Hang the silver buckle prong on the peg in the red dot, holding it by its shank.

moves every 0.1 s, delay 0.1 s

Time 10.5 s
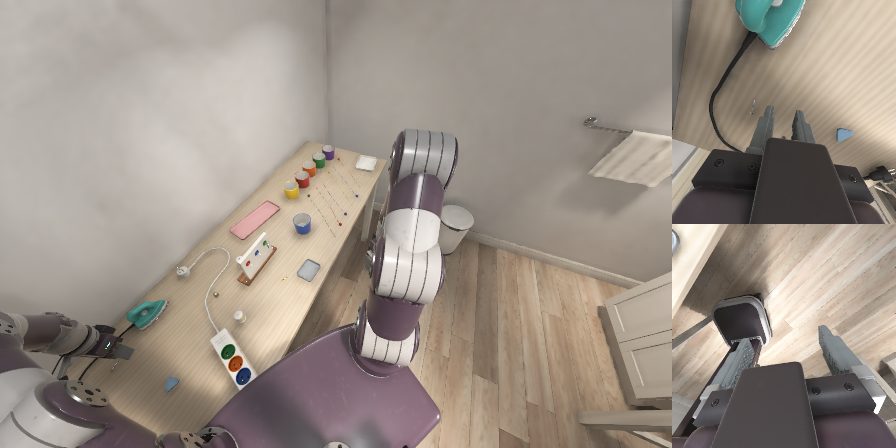C548 R538669355500600499584501554094e533547326 L341685287501600500600499493028e382575266

L474520490500505501497
L484516494
L491510497
L497505499500501501500
hold
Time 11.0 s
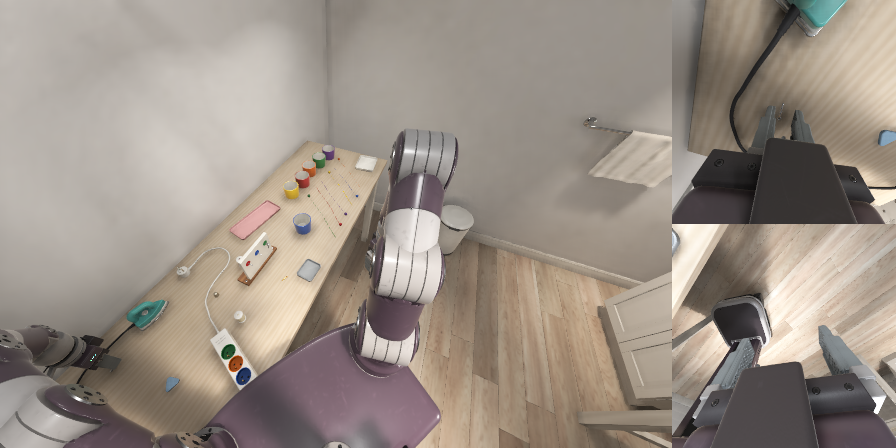C548 R538669355500600499584501554094e533547326 L331694283501600500599499487025e375587263

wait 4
L501498499
hold
hold
hold
L500500500
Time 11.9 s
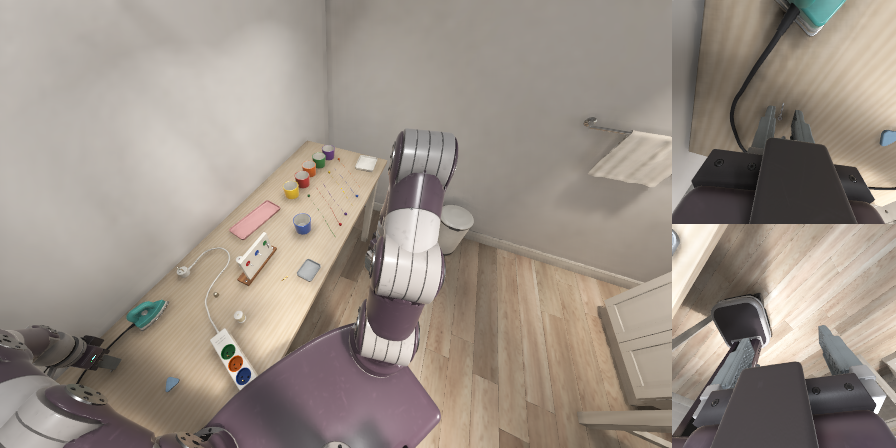C548 R538669355500600499584501554094e533547326 L331693283500600500599500487025e375588263

L500502501
L500503501500501500500
L500504501
L500504501500501501500
L501504501501501501500
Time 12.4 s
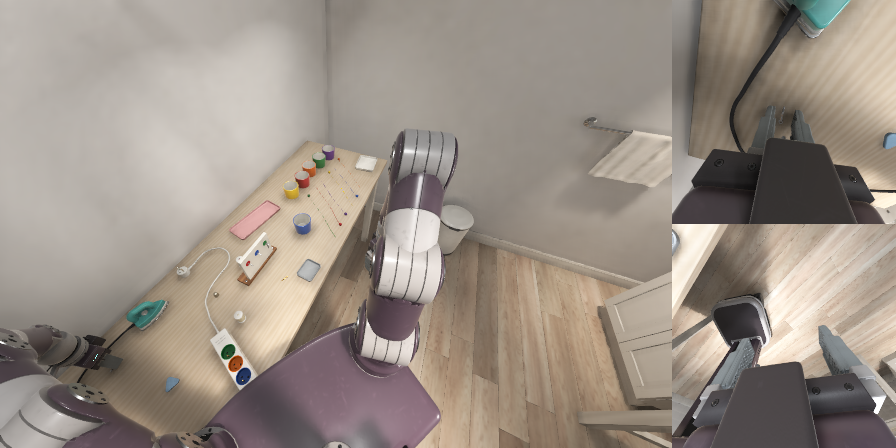C548 R538669355500600499584501554094e533547326 L330695284500600500599500486025e375589264

L501504500
L501504500
L500503500
L500502500
L501501499
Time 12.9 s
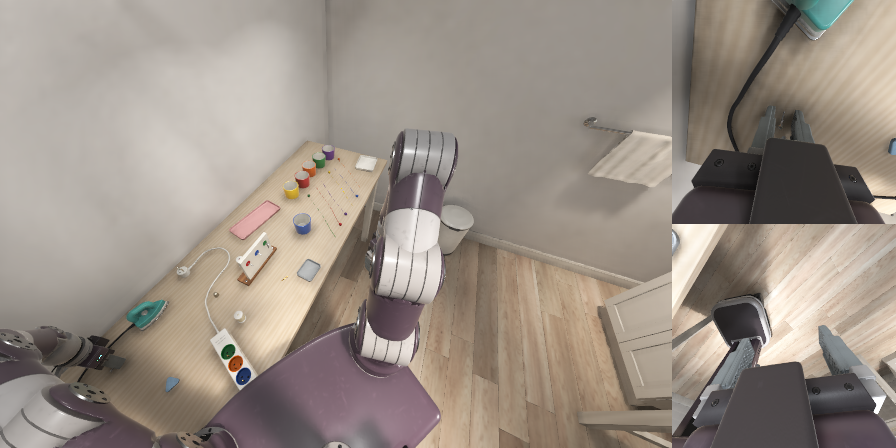C548 R538669355500600499584501554094e533547326 L330698284500600500599500485025e374591264

L501502499
L501502499
L500502500
L501499499
hold
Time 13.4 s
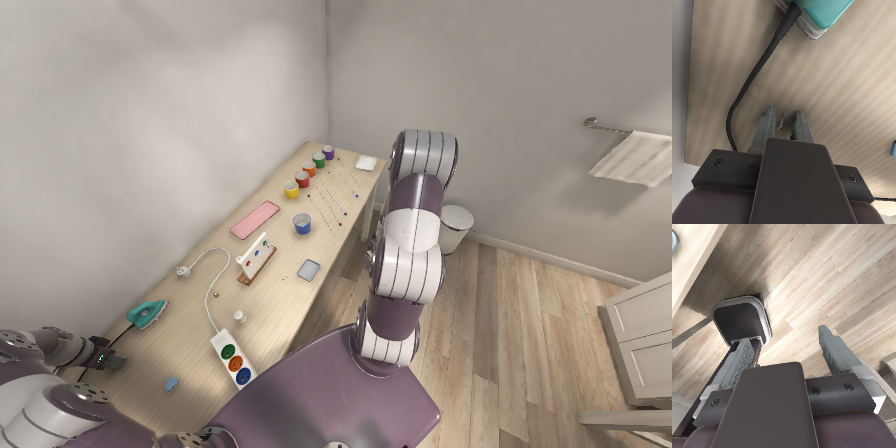C548 R538669355500600499584501554094e533547326 L330699284500600500599500485025e374592264

L500499500
hold
hold
hold
L501499499500500500474
hold
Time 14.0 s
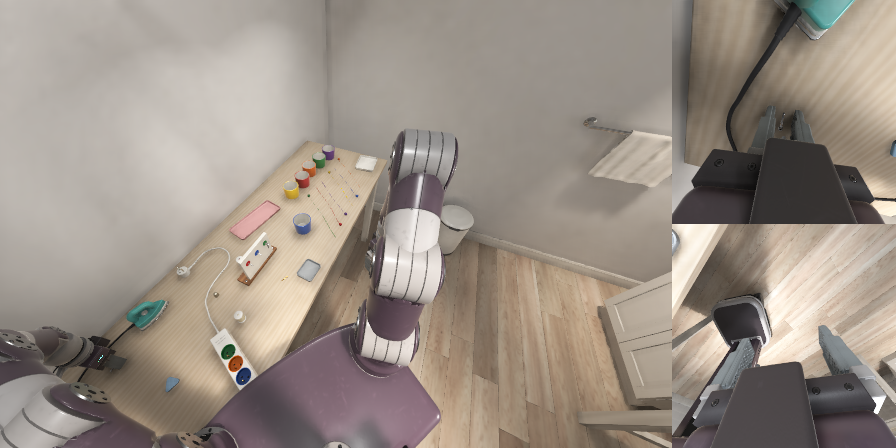C548 R538669355500600499584501554094e533547326 L330699284500600500599500485025e374592264

L500500500
L500500500
hold
hold
L501496500501498501500
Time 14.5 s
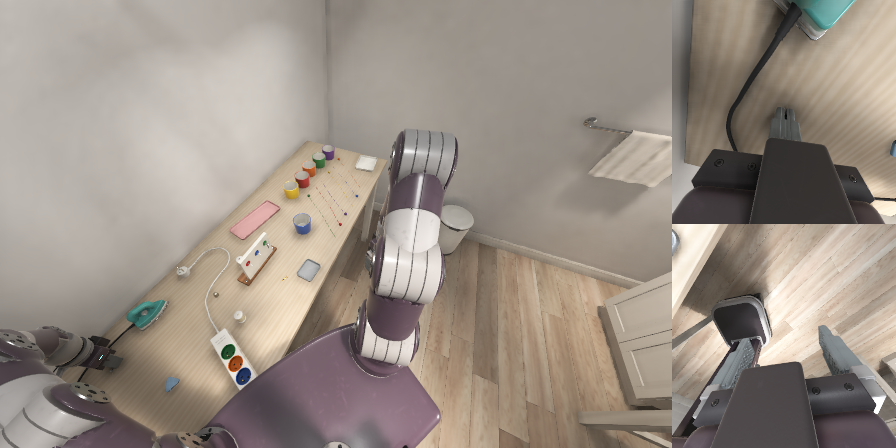C548 R538669355500600499584501554094e533547326 L330699285500600500599500485001e374592264

L501492500502494502500
L501484501504487503500
L503479502506482504500
L507477505508478504500
L511478509510475505500
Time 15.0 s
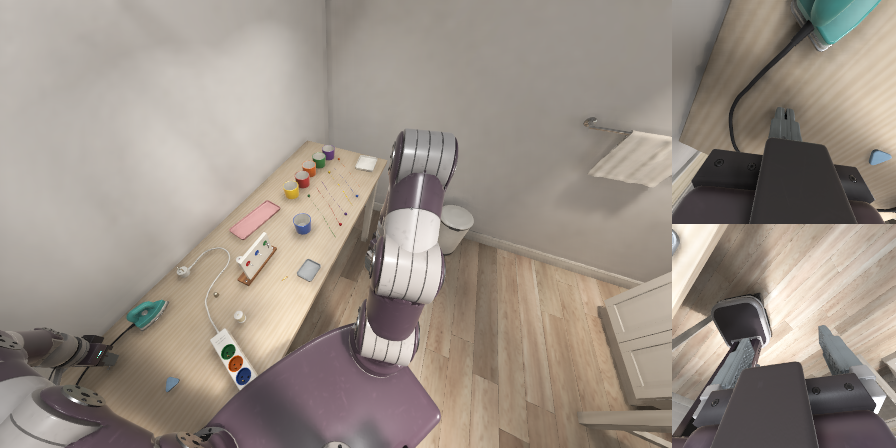C548 R538669355500600499584501554094e533547326 L331692286493600507600506507001e376585263

L517482512511474505500
L521486515512474505500
L524488517512474504500
L525489517513475504500
L525489516513476503500
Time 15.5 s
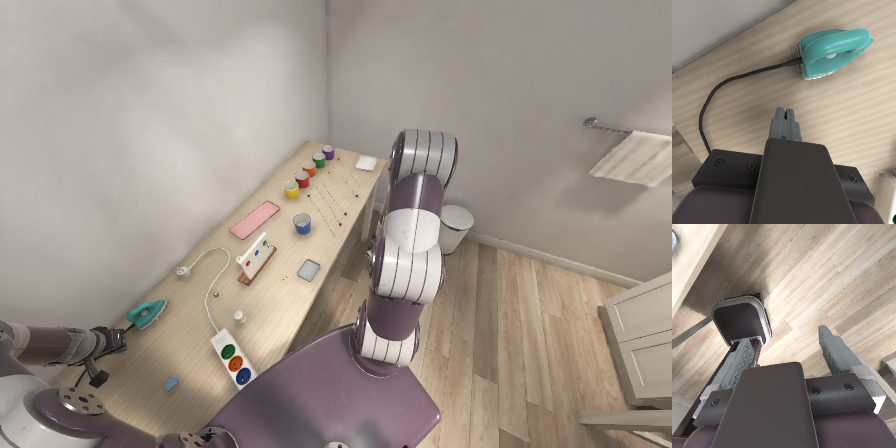C548 R538669355500600499584501554094e533547326 L341684293477595521583508555001e385572263

L526489515513476503500
L528490516515476502500
L529492515516477501500
L524495512512483500500
L517497508508489500500
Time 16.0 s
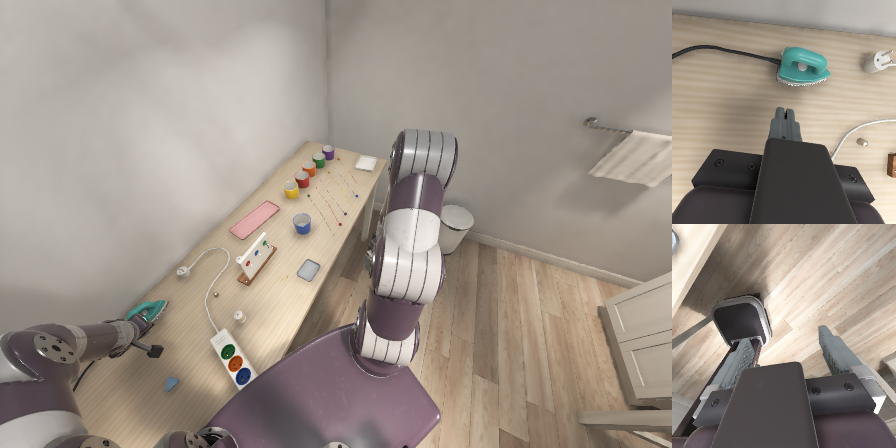C548 R538669355500600499584501554094e532547326 L355679302461587531552493585002e408574259

L512498506507492499500
L510498505506492499500
L511498505505492500500
L512497506506492500500
L517497510509490500500
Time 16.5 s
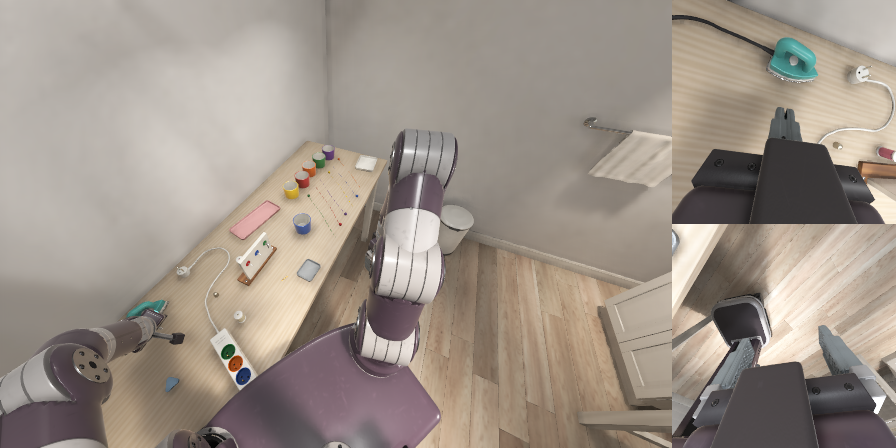C548 R538669355500600499584501554094e533547326 L362678306456583534537482591002e418577256

L524497514513487499500
L528497517516484499500
L533497521518482498500
Re500500499 L538498523520481497500e517499517
L540498524522481497500e518501520
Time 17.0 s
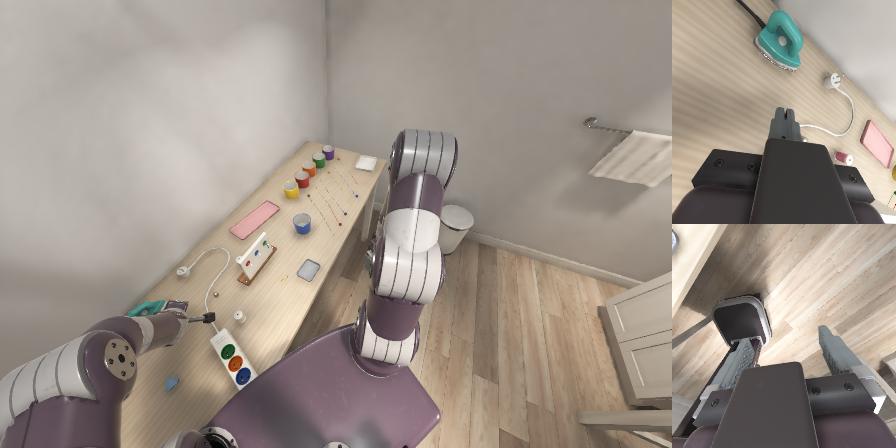C548 R538669355500600499584501554094e532548326 L376676315447574541510458590002e425576259

Re500500500 L540497524523482497500e520503523
L540497524524483497500e522507524
Re500500499 L539498524525485497500e524509526
L538497523526486497500e526513526
L536497521526487496500e528516521
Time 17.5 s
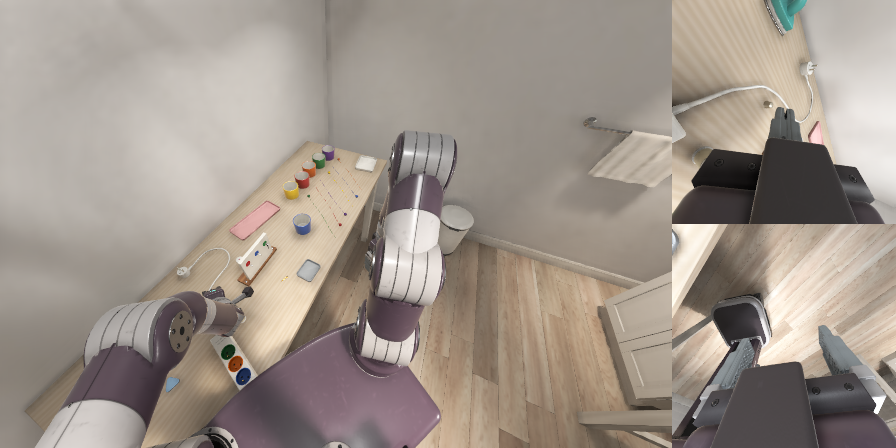C548 R537669355500600499584501554094e532548326 L397676328436558551482424563002e437578272

L534497520526489496500e528518520
L532498519527489496500
L530499518527489496500
L528499516527490496500
L527499515527491496500
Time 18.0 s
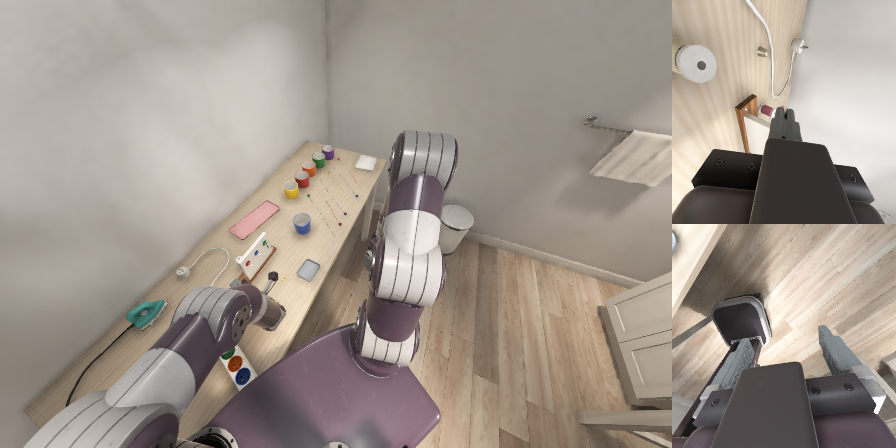C548 R537668355500600499584501554094e532548325 L415674339427535559466407514002e452588281

L526500514527490496500
L524501514526490497500
L520502512525489498500
L512504509523489498500
L505505506521490499500
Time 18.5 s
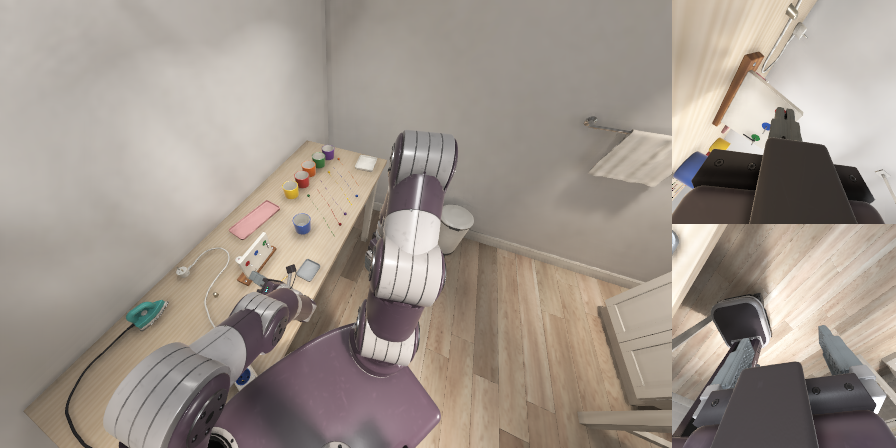C548 R537669355500600499584501554094e532548325 L428675347417512554463415462002e464606285

L500505503517491500500
L498504501512493500500
L497502500507495500500
L498501500504497500500
L499500499502499500500
